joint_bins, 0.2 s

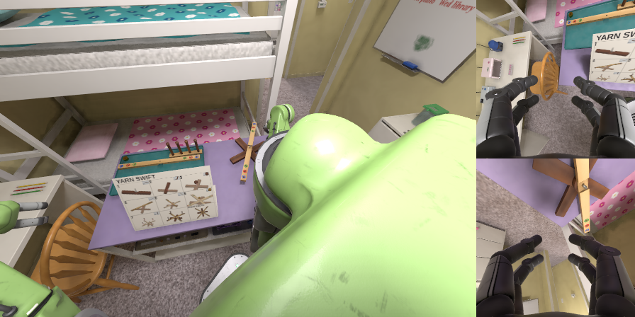R joints 62 -5 56 66 32 -102 -36, 347 -694 256, 26 -48 -84, 97 15 21, 41, tips 18 -29 146, 18 29 146, -18 29 146, -18 -29 146. L joints 0 -9 90 58 47 -131 96, 600 193 448, 57 0 -82, -54 -75 -38, 56, tips 18 36 146, 18 -36 146, -18 -36 146, -18 36 146. Torso joints 780. Base. Head -50 52. Camera 81 -59 860, 39 -47 -79, -77 -64 0

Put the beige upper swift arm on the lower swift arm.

126 127 128 129 126 128 130 84 128 128 128 128 128 128 128 128 128 128 128 128 130 130 126 126 128 130 126 113 128 128 128 128 128 128 128 128 128 128 128 128 128 133 132 132 128 128
